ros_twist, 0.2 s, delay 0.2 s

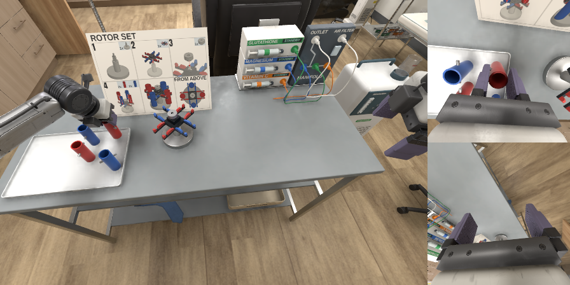R 454 -363 290, 1 1 -100, -96 27 -1, 94. L 663 346 108, 36 0 -93, 1 -100 0, 33. Base. Camera 231 -2 586, 57 -1 -82, -2 -100 0

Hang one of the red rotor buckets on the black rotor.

right_twist: {linear: {x: 0.000, y: 0.000, z: 0.000}, angular: {x: 0.00, y: 0.00, z: 0.00}}
right_gripper: {position: 0.094}
left_twist: {linear: {x: 0.075, y: -0.161, z: 0.128}, angular: {x: 0.00, y: 0.00, z: -0.12}}
left_gripper: {position: 0.028}
cmd_vel: {linear: {x: 0.000, y: 0.000}, angular: {z: 0.00}}
